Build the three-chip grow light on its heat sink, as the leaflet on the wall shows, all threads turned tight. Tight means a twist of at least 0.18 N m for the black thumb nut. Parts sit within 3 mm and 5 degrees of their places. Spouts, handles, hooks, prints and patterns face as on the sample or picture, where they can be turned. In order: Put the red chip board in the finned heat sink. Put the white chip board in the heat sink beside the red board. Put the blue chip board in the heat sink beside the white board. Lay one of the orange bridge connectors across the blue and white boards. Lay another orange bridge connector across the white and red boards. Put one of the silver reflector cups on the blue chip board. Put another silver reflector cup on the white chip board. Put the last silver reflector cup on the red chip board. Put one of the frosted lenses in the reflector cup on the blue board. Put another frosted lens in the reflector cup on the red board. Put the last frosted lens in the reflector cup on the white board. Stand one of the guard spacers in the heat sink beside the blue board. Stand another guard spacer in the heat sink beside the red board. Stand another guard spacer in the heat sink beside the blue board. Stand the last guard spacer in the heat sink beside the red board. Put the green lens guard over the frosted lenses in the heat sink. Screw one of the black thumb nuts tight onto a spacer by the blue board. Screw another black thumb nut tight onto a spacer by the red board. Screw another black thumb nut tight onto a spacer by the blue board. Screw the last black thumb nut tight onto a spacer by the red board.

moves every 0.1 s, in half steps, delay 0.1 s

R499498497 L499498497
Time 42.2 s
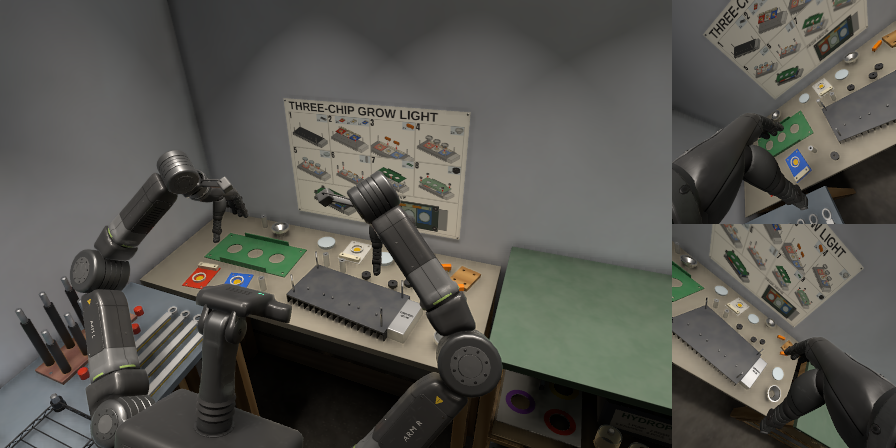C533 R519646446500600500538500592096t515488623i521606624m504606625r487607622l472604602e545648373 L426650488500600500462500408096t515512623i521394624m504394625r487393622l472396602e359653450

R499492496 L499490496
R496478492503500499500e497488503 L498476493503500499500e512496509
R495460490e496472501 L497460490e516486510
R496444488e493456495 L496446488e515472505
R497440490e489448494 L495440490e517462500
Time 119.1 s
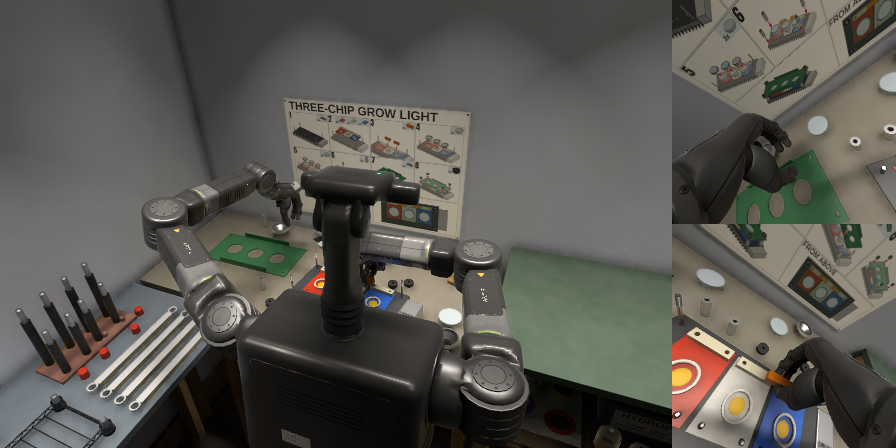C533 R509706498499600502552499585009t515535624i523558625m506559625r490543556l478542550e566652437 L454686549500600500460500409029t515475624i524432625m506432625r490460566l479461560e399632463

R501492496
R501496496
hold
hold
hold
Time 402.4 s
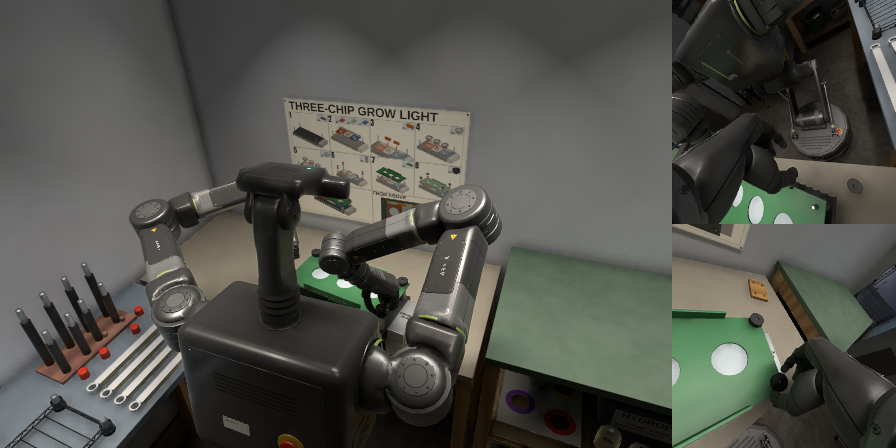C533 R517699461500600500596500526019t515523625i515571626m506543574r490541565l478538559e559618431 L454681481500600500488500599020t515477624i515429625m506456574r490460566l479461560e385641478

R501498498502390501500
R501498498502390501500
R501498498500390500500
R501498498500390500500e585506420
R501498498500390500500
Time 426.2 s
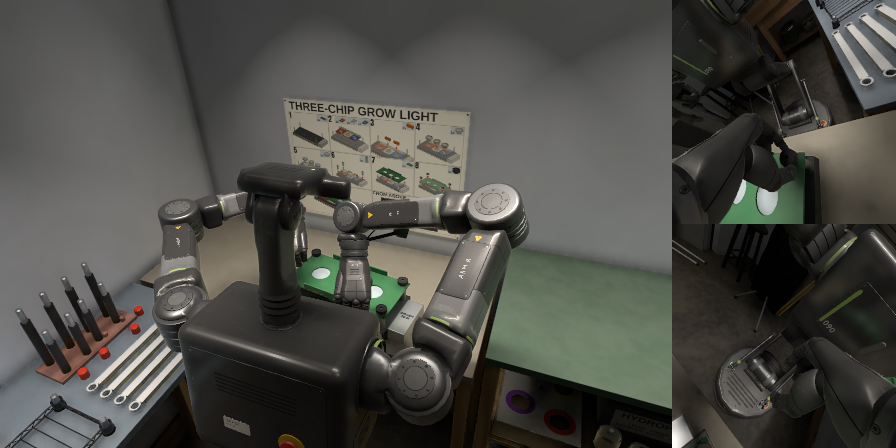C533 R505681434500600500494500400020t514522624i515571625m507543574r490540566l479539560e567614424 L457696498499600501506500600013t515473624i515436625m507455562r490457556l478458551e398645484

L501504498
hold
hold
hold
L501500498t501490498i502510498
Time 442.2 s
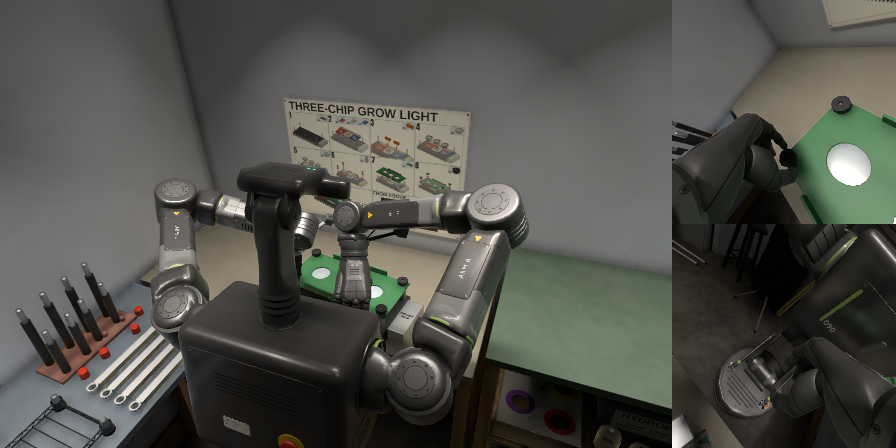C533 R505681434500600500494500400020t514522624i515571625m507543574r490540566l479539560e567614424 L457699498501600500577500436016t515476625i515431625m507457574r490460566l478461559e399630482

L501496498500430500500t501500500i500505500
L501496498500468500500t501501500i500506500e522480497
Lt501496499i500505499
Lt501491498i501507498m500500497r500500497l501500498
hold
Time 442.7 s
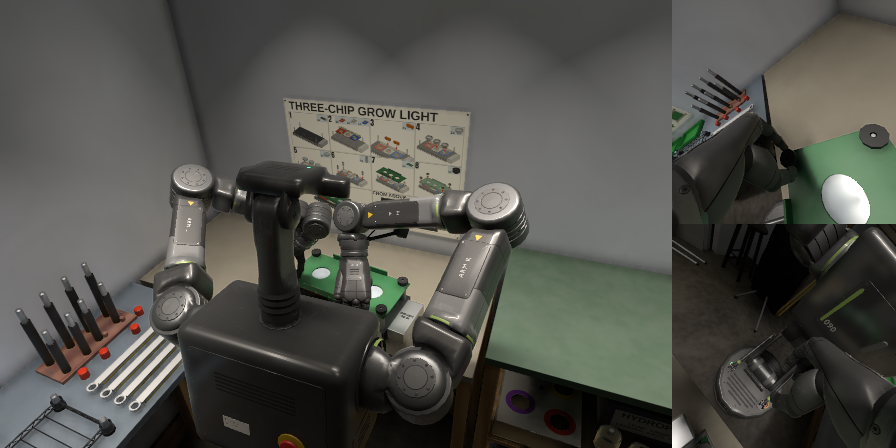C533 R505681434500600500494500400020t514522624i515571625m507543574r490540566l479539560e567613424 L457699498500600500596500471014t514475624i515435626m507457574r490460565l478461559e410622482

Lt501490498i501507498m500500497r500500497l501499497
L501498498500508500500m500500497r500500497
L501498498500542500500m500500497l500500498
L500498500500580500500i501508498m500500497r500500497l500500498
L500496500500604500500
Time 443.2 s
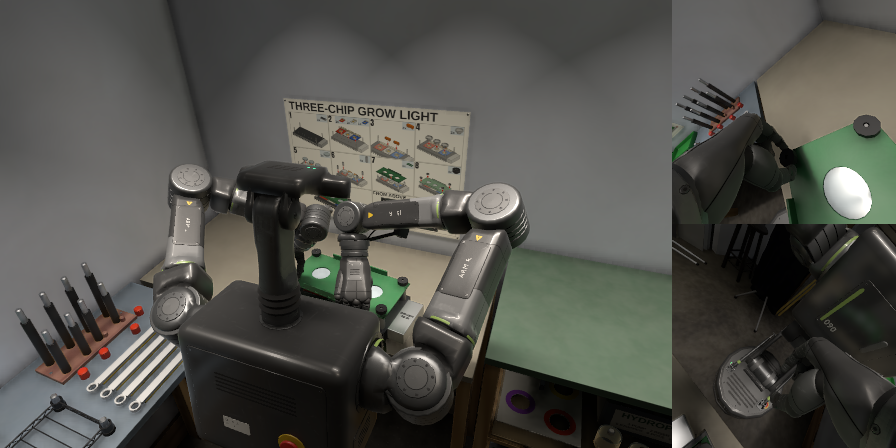C533 R505681434500600500494500400020t514522624i515571625m507543574r490540566l479539560e567613424 L457699498500600500589500454012t515473624i515435626m507457569r490460561l479460555e409621482

L500496500500610500500m500500497r500499498l500499498e425494477
L503498499500610500500
L503498499500612500500e391528467
L503498499501610498500m500499498r500499499l500499499
L501498496501610498500e384558449
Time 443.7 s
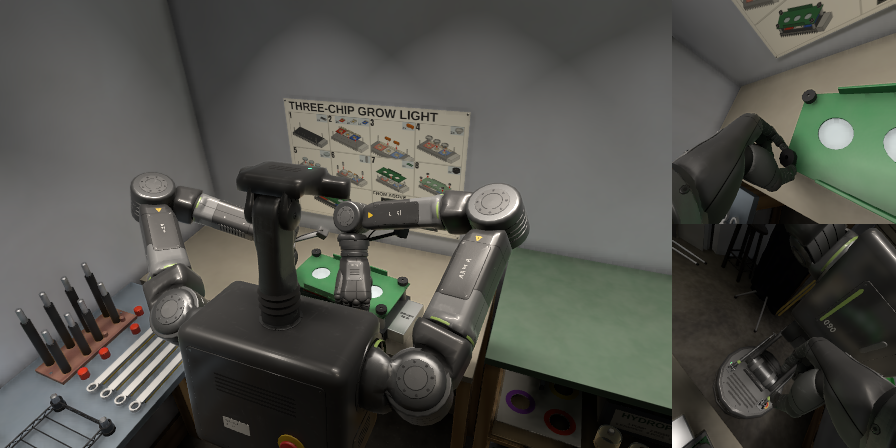C533 R505681434500600500494500400020t514522624i515571625m507543574r490540566l479539560e567614424 L457699498500600499515499401012t515473624i515435626m507457566r490459559l478459553e389622476

L501496496500608500500
L503498497500606500500
L503496499501598498500t500493499
L501498496501586498500
L501498496501580498500
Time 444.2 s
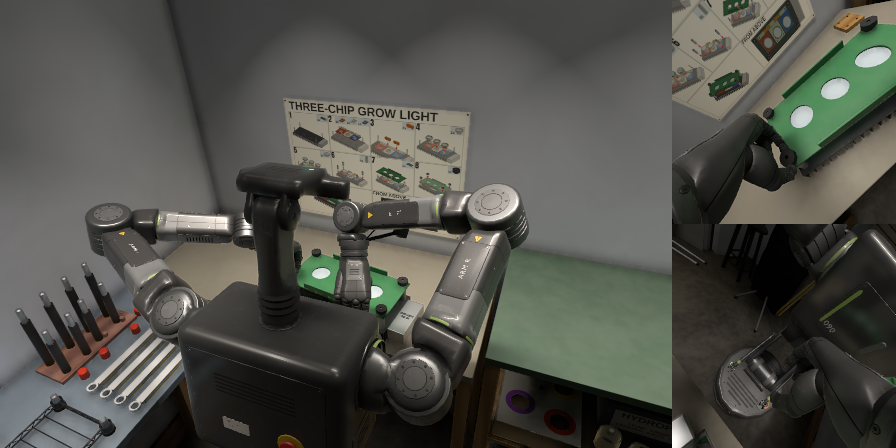C533 R505681434500600500494500400020t514522624i515571625m507543574r490540566l479539560e568614424 L457699498500600499433499426013t515473624i515435626m507456564r490458558l478458553e366634464

L503498497503578499500
L503496499503578499500e497520503
L501498496500578500500
L501498496500582500500
L501498496500588500500t499492498
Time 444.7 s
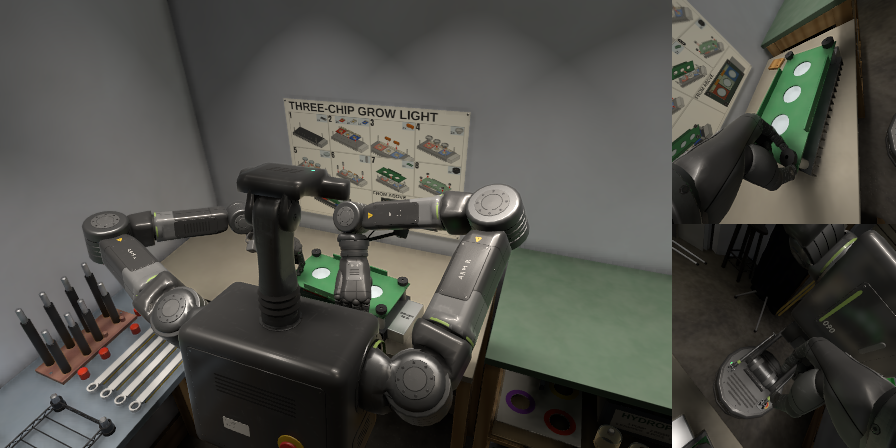C533 R505681434500600500494500400020t514522624i515571625m507543574r490540566l479539560e568614424 L457699498500600500401500483013t515473625i515435626m507456564r490458558l478458553e364638463

L501498496500596500500
L501498496500604500500
L501498496500610500500e574506555
L501498496500612500500
L501498496500612500500e587498549
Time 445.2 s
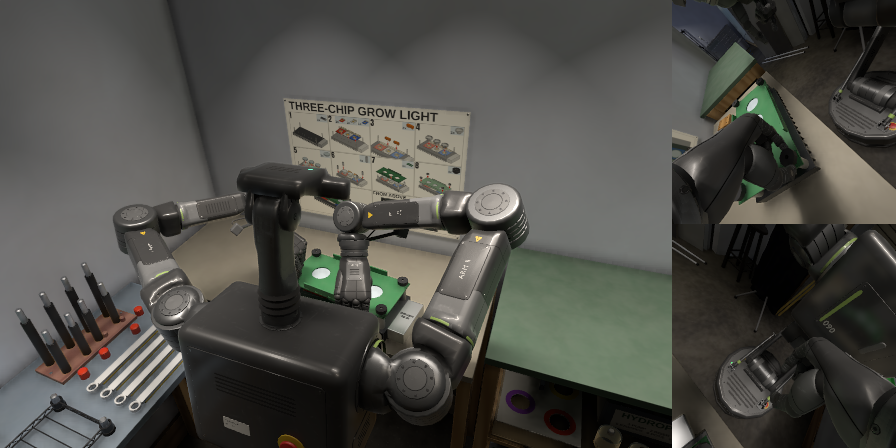C533 R505681434500600500494500400020t514522624i515571625m507543574r490540566l479539560e568614424 L457699498500600500423500563013t514473624i515435626m507456564r490458558l478458553e376640473

L499498496500610500500
L499498496500610500500e587492536
L499498496502610501500t499493498
L501496498502584501500t500496499i501503499
L501498498502542501500t500499500i500499500
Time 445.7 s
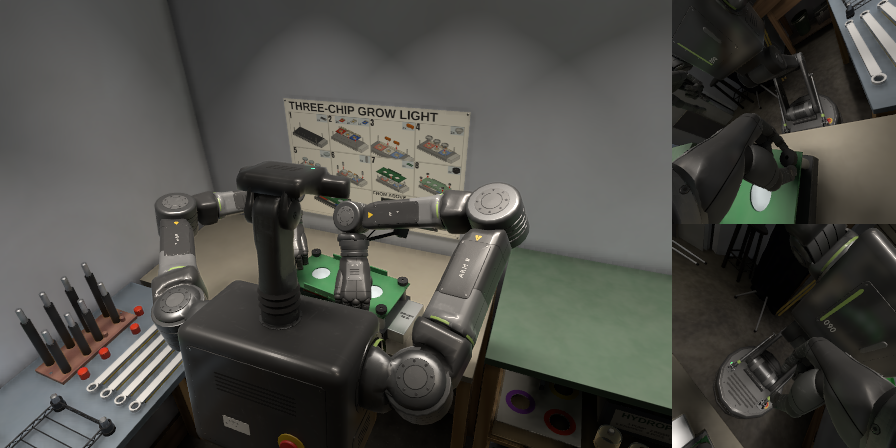C533 R505681434500600500494500400020t514522624i515571625m507543574r490540566l479539560e568614424 L457699498501600500505500600013t514474624i515435626m507456564r490458558l478458553e397640483

L501498498502484501500t500501500i500498500
L501498498501432503500t499502500i499498500e456498486
L501498498501398503500i500498500
L501498498500388500500t500503500i500496500e415498465
L501496498500388500500t500503500i500497500
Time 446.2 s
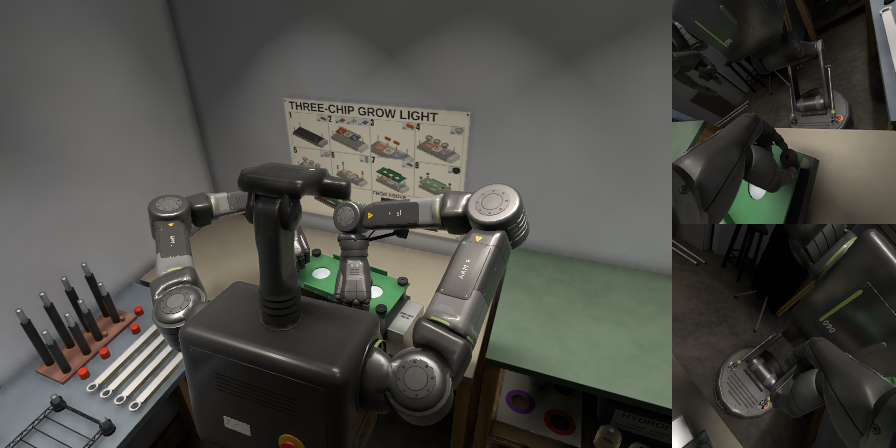C533 R505681434500600500494500400020t514522624i515571625m507543574r490540566l479539560e568614424 L457699498499600500468500595017t514476624i515432626m507456564r490458558l478458553e393640482

L501496498500388500500t501502500i500497500m500500502r500501502l500501501
L501498498502388501500t501500500i500499500m500501506e417500448
L500498500503388499500t501499500m500501507r500503504l501502503
L500496500503394499500m499500506l500501503
L501496498501402498500t500499500m499500504r500501503l500500502e450492456
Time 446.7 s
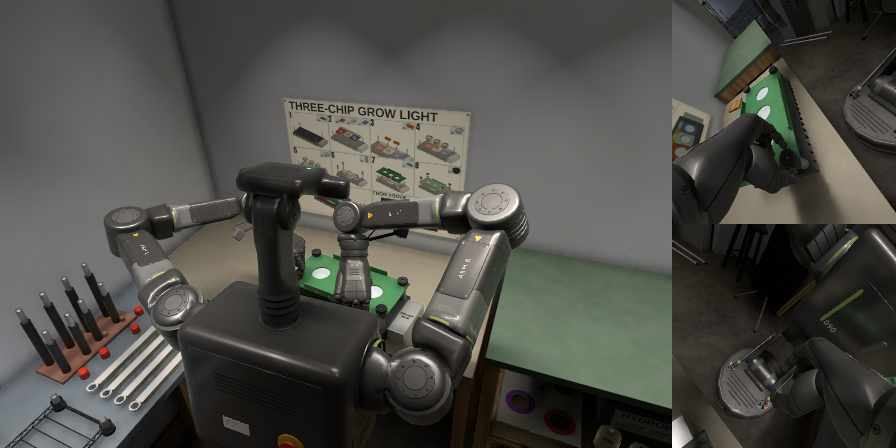C533 R505681434500600500494500400020t514522624i515571625m507543574r490540566l479539560e568614424 L457699498499600500404499528020t515478624i515429626m507457570r490461561l478460555e372640470

L503496497501410498500i500501500r500500502l500500502
L503496497501416498500m500500502r500500502
L501498498500420500500r500500502l500500502
Re499502502 L501498498500420500500e493508495
L500498500500416500500r500499502l501501502
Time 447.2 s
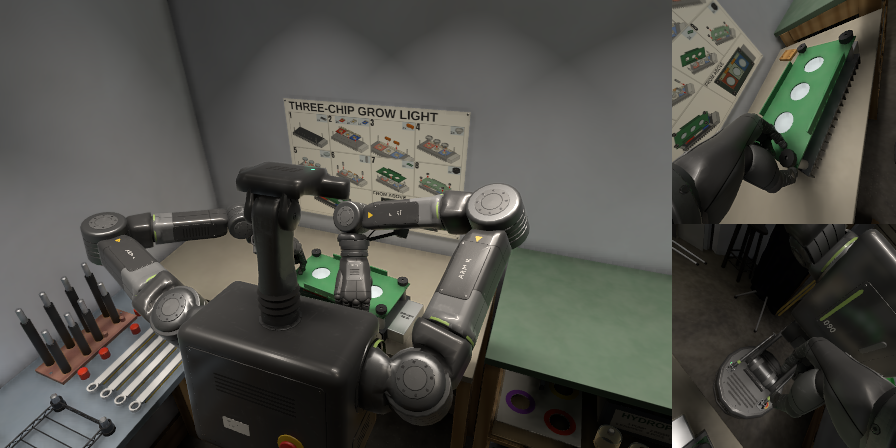C533 R505681434500600500494500400020t514522624i515571625m507543574r490540566l479539560e568614424 L457699498500600500410500456019t515477624i515429626m506457574r490461564l478460558e363638462

L500498500500412500500
L500496500500408500500
L503496499500402500500
L503498499502394501500e576476560
L501498498502390501500
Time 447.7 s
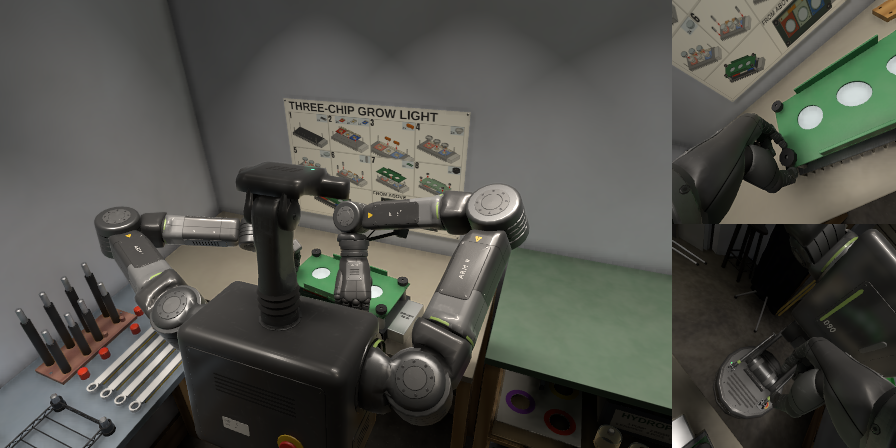C533 R505681434500600500494500400020t514522624i515571625m507543574r490540566l479539560e568614424 L457699498500600499467499405019t515477624i515429626m506457574r490460566l479461559e369638467

L500498500501386503500
L500496500499386502500e608486554
L499498496499388502500e608472542
L499498496499388502500t500499500i500502500e605456528
L499498496499388502500t500495500i500506500e596444516
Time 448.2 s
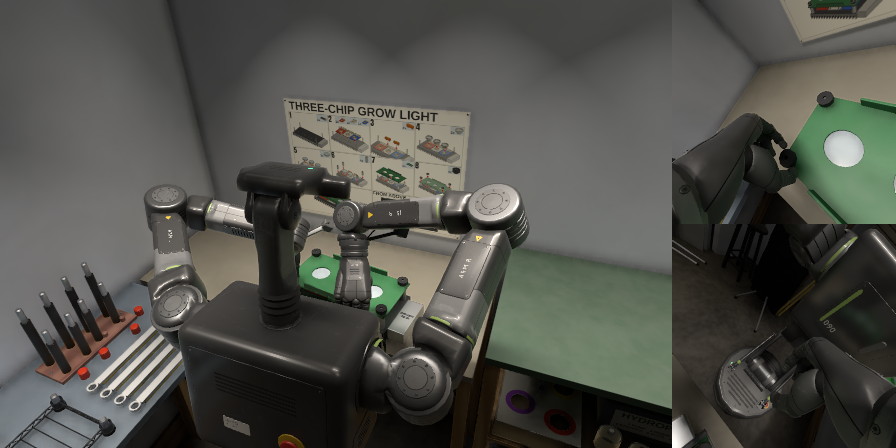C533 R505681434500600500494500400020t514522624i515571625m507543574r490540566l479539560e568614424 L457699498501600500558500419019t515477624i515429626m506457574r490460566l479461559e393633481

Re500500500 L501496496499390502500e588442504
L501496498499418502500t500495500i500506500e558460500
L501496498500460500500t501499499i500503499
Lt502495499i501508498m500500499r500499499l500500499
Lt502493498i501509497m500500497r500500497l500500497
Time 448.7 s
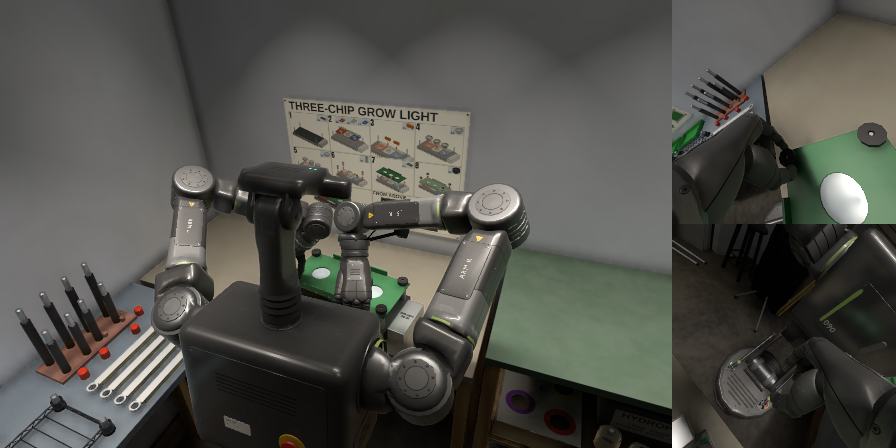C533 R505681434500600500494500400020t514522624i515571625m507543574r490540566l479539560e568614424 L457699498500600500596500471013t514474624i515434626m506457574r490460566l479461559e410623482

Li501508498
L501496498500512500500t501492498m500500497r500500497l501500497
L501496498500550500500m500500497r500500497l501499498
L501496498500588500500m500500497l501499498
L501496498500608500500m500500497r499500497l500500498e437488481
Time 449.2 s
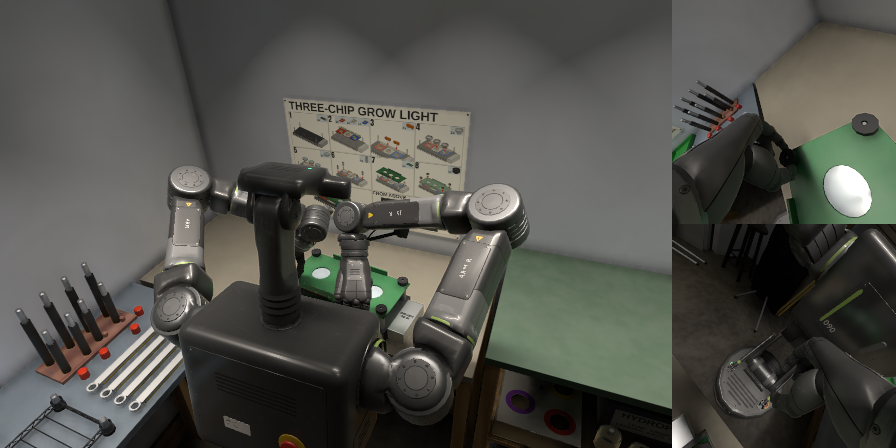C533 R505681434500600500494500400020t514522624i515571625m507543574r490540566l479539560e568614424 L457699498500600500588500452012t515473624i515435626m506456569r491460561l479460555e408622482

L503496499500610500500
L503496499500610500500m500500497r500499498l500499498e413504470
L503498499501612498500e390532464
L503496499501612498500
L501496496501610498500t500493499i501508498m500499499r499499499l500499499
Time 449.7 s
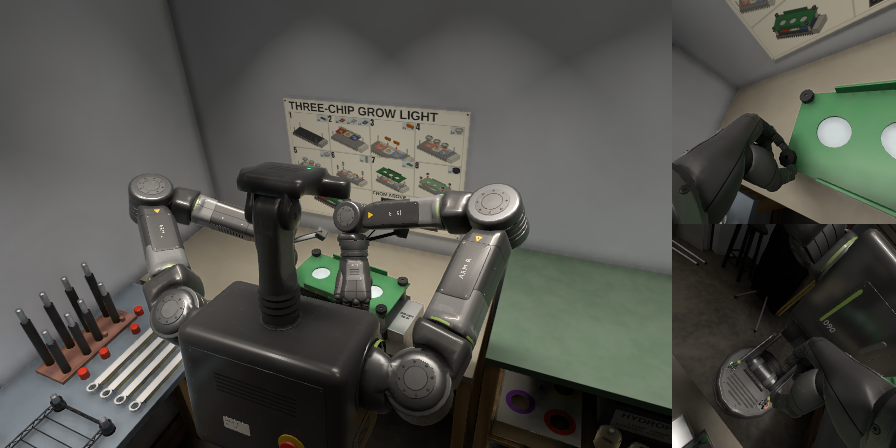C533 R505681434500600500494500400020t514522624i515571625m507543574r490540566l479539560e568614424 L457699498500600499511499401012t515473624i515435625m506456565r491459559l479459553e388623476

L501496496502606501500
L503498497502600501500
L503498497500592500500e449520460
L501498496501584498500
L501496496501580498500
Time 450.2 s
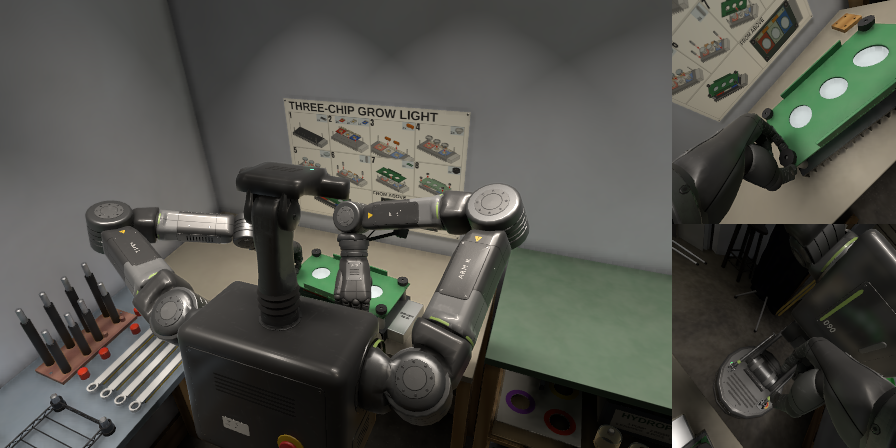C533 R505681434500600500494500400020t514522624i515571625m507543574r490540566l479539560e568614424 L457699498499600500432499426013t515473624i515435625m506456564r490459558l479459552e367632464

L501496498501578498500e488524493
Re497498501 L503496499500578500500e496536505
L501498496500580500500
L501498496500584500500
L501496496500588500500
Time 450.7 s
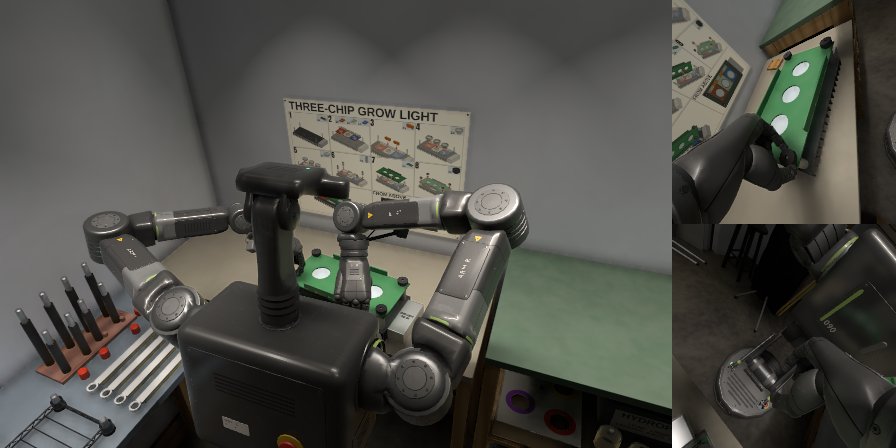C533 R505681434500600500494500400020t514522624i515571625m507543574r490540566l479539560e568614424 L457699498499600500401499485013t516473624i515435625m506456564r490459558l479459552e364638463

L501496496501596498500
L501498496501604498500
L501498496500610500500t498493498r500499499e576502555
L501498496500612500500
L501496496500612500500e588496549
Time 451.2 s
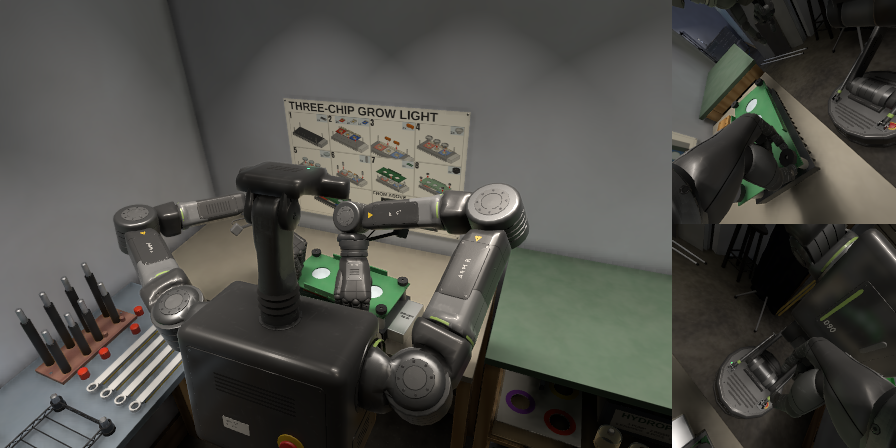C533 R505681434500600500494500400020t514522624i515571625m507543574r490540566l479539560e568614424 L457699498500600500424500565013t515473624i515435625m506456564r490458557l479459552e376641473

L499498496500610500500
L499496496502610501500e587494536
L499498496502610501500t499493499i501506499
L501496498502578501500t500497500i500502500
L501496498501536503500t500499500i500499500
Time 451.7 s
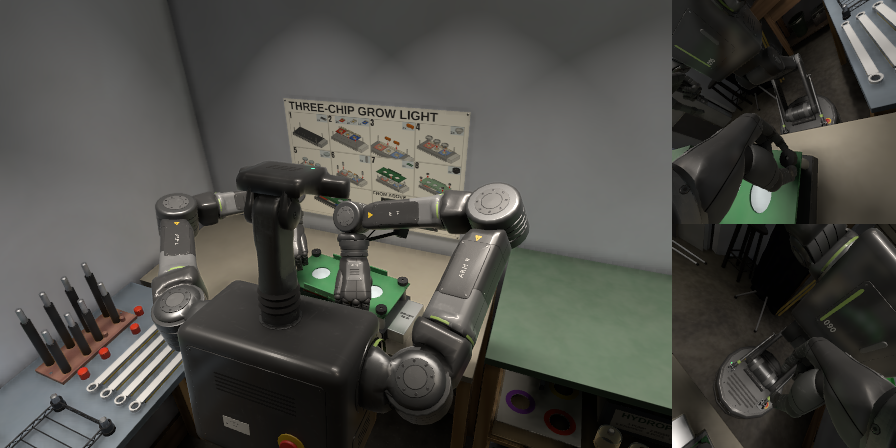C533 R505681434500600500494500400020t514522624i515571625m507543574r490540566l479539560e568614424 L457699498501600500507500600014t515474624i515436626m506456564r490458557l479459552e397640483

L501498498501478503500t500501500i500498500e489496496
L501498496502428501500t499502500i500498500
L501498498502396501500t499502500i500497500e423498472
L498498499500390500500t500502500i500497500
L500498500500388500500t501502499
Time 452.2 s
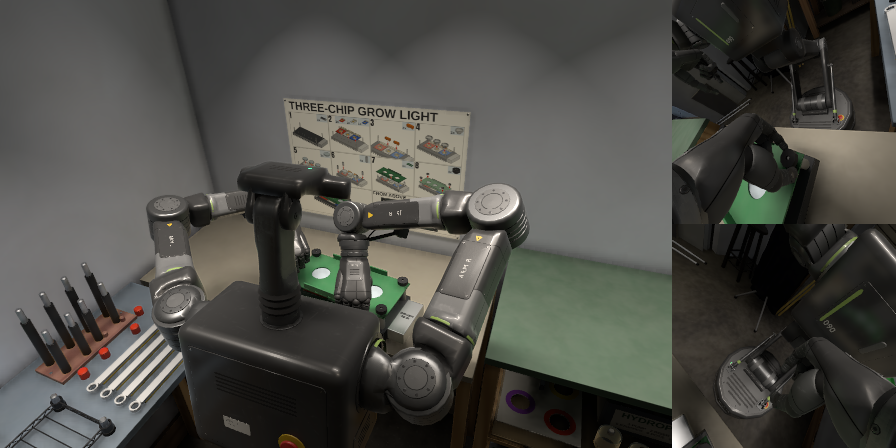C533 R505681434500600500494500400020t514522624i515571625m507543574r490540566l479539560e568614424 L457699498500600500466500594018t514477625i515432626m506455564r490458557l479459552e392640481

L501498498500388500500t501500500i500498500m500501503r500500502l500501502e412500451
L503496499502388501500m500501506r500501504l500500503
L501496498503390499500t500499500m500501507r500501503l500501504
L501498498503396499500m500500503r500503504e438492450
L501496498501404498500m500500502r500502504
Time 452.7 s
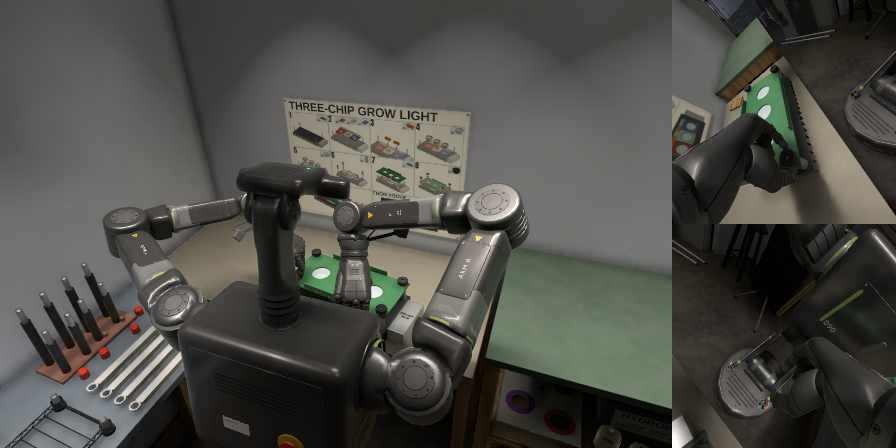C533 R505681434500600500494500400020t514522624i515571625m507543574r490540566l479539560e568614424 L457699498499600500404499527019t515477625i515429626m506457571r490459561l478459555e372640470

L503496499501410498500m500500502l500500502
L503496499501416498500
L501498496500418500500m500500502r500499501l500500502
Re499502502 L501498496500420500500m500499502r500499501e493510495
L501498498500416500500r500499501
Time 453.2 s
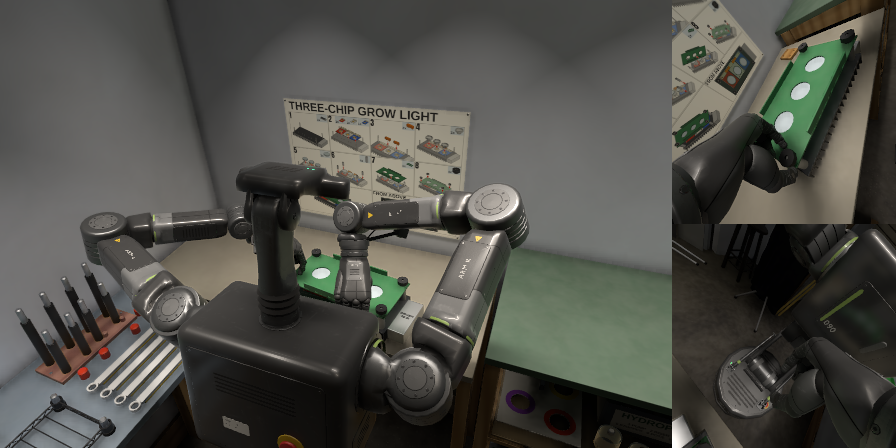C533 R505681434500600500494500400020t514522624i515571625m507543574r490540566l479539560e568614424 L457699498500600500411500454019t515477624i515429626m507457573r490460565l478460558e363638462

L500498500500414500500l501501501
L502496501500406500500r500500501
L502496501500400500500
L502496501502392501500e578476560
L500498500502390501500
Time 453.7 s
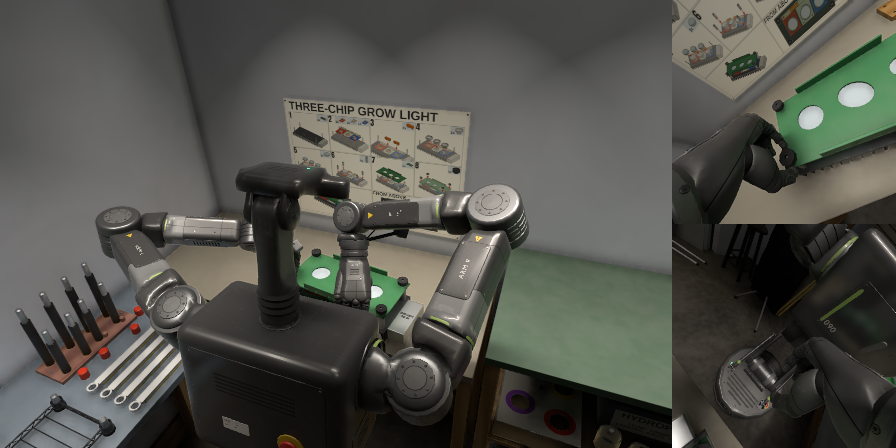C533 R505681434500600500494500400020t514522624i515571625m507543574r490540566l479539560e568614424 L457699498500600499469499405019t515477624i515429626m507456574r490460566l479461559e369638468

L501498498501388503500e607478563
L499498497499388502500
L499498496499388502500e606472541
L499498496499388502500t500499500i500503500e603452527
L501496496499388502500t500495500i500506500e597436514
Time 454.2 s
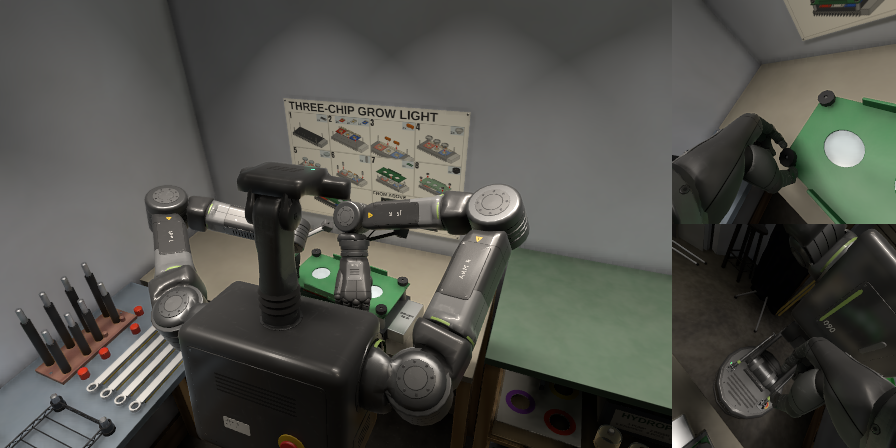C533 R505681434500600500494500400020t514522624i515571625m507543574r490540566l479539560e568614424 L457699498501600500560500420019t515477624i515429626m507456574r490460566l479461559e393634481

Re500500500 L499496497499390502500i500506500e586444504
L501496498499422502500t500496500i500507500
Lt500499500i500504499
L501498498500492500500t502494499i501507498m500500498r500499498l500500499
Lt502493498i501508497m500500497r500500497l500500497
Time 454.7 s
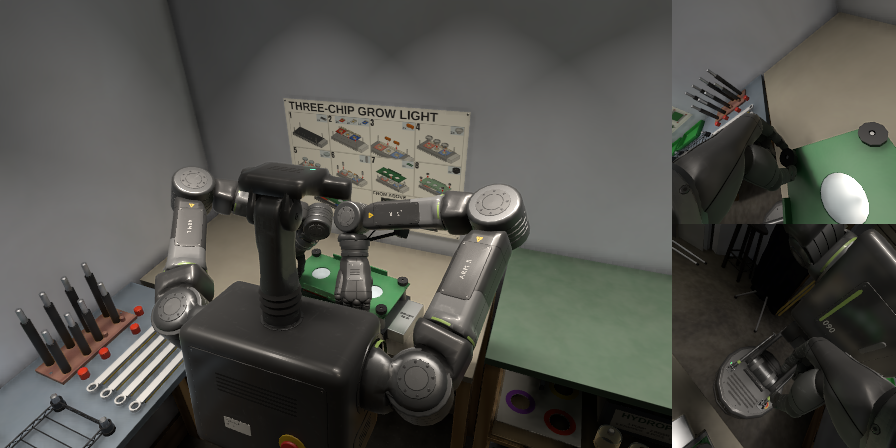C533 R505681434500600500494500400020t514522624i515571625m507543574r490540566l479539560e568614424 L457699498500600500596500471014t514474625i515434626m507456574r490460566l479461559e410624483

Lt502491498i501509498m500500497
L501496498500516500500m500500497r500500497
L501496498500556500500m500500497r500500497l501499498e477488492
L501498498500592500500m500500497l501499498
L501498498500608500500m500500497r500500497l501499498e437488481
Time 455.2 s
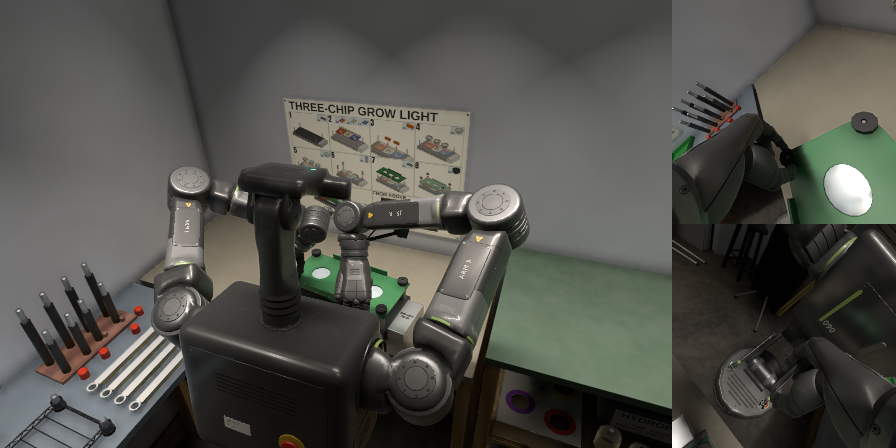C533 R505681434500600500494500400020t514522624i515571625m507543574r490540566l479539560e568614424 L457699498500600500586500450013t515473624i515435626m507456569r490460561l479460556e408623482

L503498499500610500500m500500497l500500498
L503496499500610500500e409502469
L503498499500610500500m500500497r500499498l500499498e392532465
L503498499500610500500
L501498496501610498500
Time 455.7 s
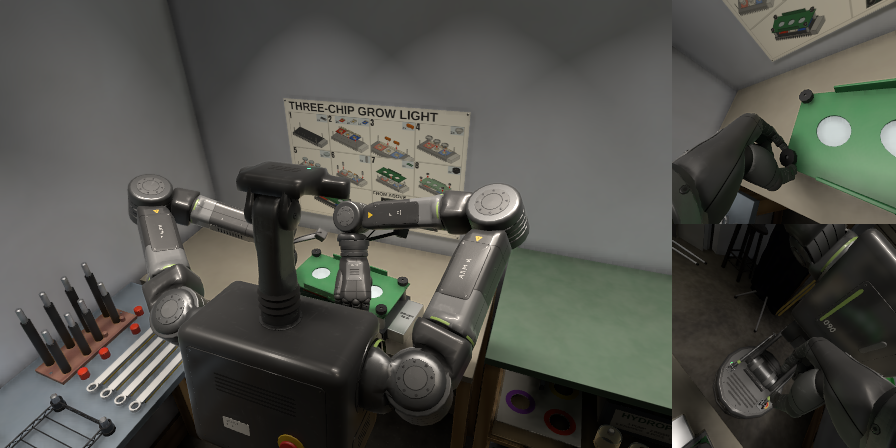C533 R505681434500600500494500400020t514522624i515571625m507543574r490540566l479539560e568614424 L457699498500600500510500400013t515473624i515435626m507456565r490459558l479459553e388623476

L501496496501606498500r499498499
L503498497500602500500
L503498497500592500500e449520460
L503498497500586500500
L501498496501580498500
